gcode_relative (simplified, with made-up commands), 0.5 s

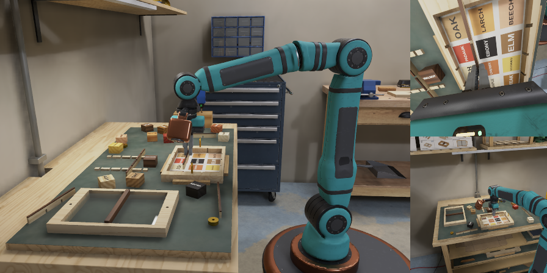R 580 108 70, 0 0 -100, -100 2 0, 4. Base. Camera 443 1218 466, 7 -95 -29, -100 -7 -1

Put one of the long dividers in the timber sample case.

G91 G1 X0.4 Y-0.4 Z-20.4 A0.0 B0.0 C0.0 S0.0
